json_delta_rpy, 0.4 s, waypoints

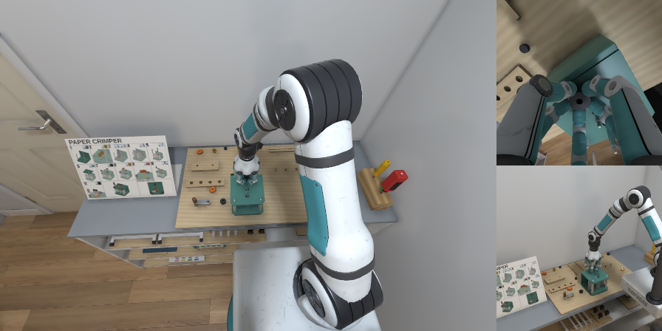R 506 168 150, 0 1 -100, -100 2 0, 22, tips 0 -19 146, 18 -6 146, 11 15 146, -11 15 146, -18 -6 146. Base. Camera 16 185 905, 59 -3 -81, -5 -100 0

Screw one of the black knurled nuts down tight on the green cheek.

{"arm": {"position": {"x": 0.2, "y": -0.2, "z": -2.2}, "rotation": {"roll": -0.5, "pitch": 0.7, "yaw": -5.5}, "grip": 0.04, "thumb": {"thumb_x": 0.0, "thumb_y": 14.6, "thumb_z": -8.3}, "index": {"index_x": -21.4, "index_y": 6.7, "index_z": -13.4}, "middle": {"middle_x": -13.5, "middle_y": -18.3, "middle_z": -14.2}, "ring": {"ring_x": 12.7, "ring_y": -17.3, "ring_z": -13.1}, "little": {"little_x": 20.9, "little_y": 7.0, "little_z": -12.9}}, "base": {"forward": 0.1, "left": 0.0, "turn_left": 0.0}}
